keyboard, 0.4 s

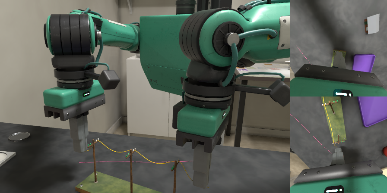R -126 223 436, 0 100 0, -48 0 -88, 0. L 86 222 327, -1 100 0, -47 -1 -88, 0. Camera 298, 0 27 96, 100 0 0

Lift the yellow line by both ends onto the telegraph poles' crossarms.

R> d2 f3 s1 L> a2 f3 w2
